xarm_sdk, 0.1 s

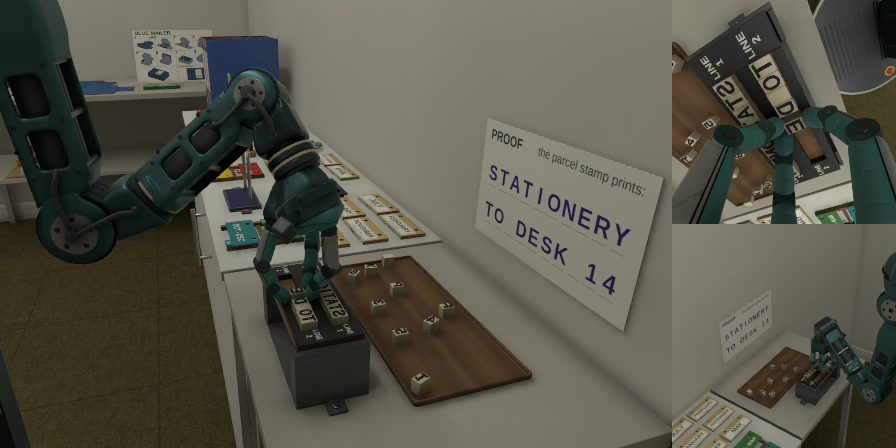R 369 -93 836, 0 1 -100, -55 84 0, 14, tips 0 -8 152, 25 14 153, -7 4 153. Base. Camera 236 -663 1173, 27 88 -39, 96 -29 0
arm.set_servo_cartesian([368.7, -92.7, 835.7, 179.7, 0.2, -147.0])
arm.set_gripper_position(79)
arm.move_thumb(0.0, -8.4, 152.4)
arm.move_index(24.9, 14.4, 153.2)
arm.move_middle(-7.3, 4.2, 152.6)
base.move(0.0, 0.0, 0.0)

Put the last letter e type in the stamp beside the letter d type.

arm.set_servo_cartesian([369.7, -96.2, 833.6, 179.6, -0.1, -146.9])
arm.set_gripper_position(0)
arm.move_thumb(0.0, -6.4, 151.1)
arm.move_index(18.4, 10.7, 151.1)
arm.move_middle(-2.8, 1.5, 149.9)
